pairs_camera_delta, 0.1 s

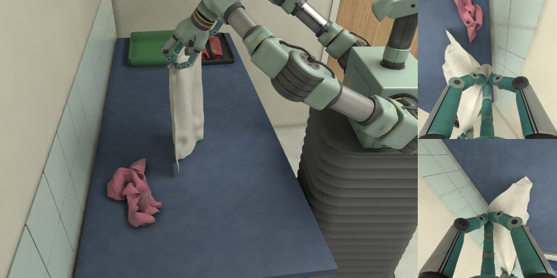R -35 -354 1227, -54 55 63, 33 83 -44, 0, tips 0 -4 146, 8 4 146, -7 7 146. L -105 -219 1047, -55 55 63, -76 -1 -65, 2, tips 0 9 144, 7 -5 143, -7 -5 143. Base. Camera 874, 0 -80 -61

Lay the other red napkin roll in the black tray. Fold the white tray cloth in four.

R: position x=+0 y=-1 z=+0 rotation rx=+0.0 ry=+0.1 rz=+0.0 grip=+50 thumb thumb_x=+0 thumb_y=+33 thumb_z=-27 index index_x=-39 index_y=-21 index_z=-40 middle middle_x=+37 middle_y=-25 middle_z=-40 | L: position x=-1 y=+1 z=-2 rotation rx=-0.1 ry=-0.1 rz=+0.0 grip=-2 thumb thumb_x=+0 thumb_y=-13 thumb_z=-8 index index_x=-16 index_y=+10 index_z=-11 middle middle_x=+17 middle_y=+11 middle_z=-13 | base forward=+0 left=+0 turn_left=+0.0
